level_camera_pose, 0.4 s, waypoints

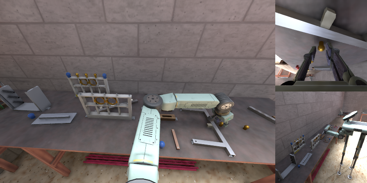R 563 516 388, 53 84 11, -20 0 98, 31. Base. Head 4 35. Camera 558, 0 57 82, 100 0 0
R641629347553584511480500598031 B500500500 E500500

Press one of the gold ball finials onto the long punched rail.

R643632347553584511479500598029
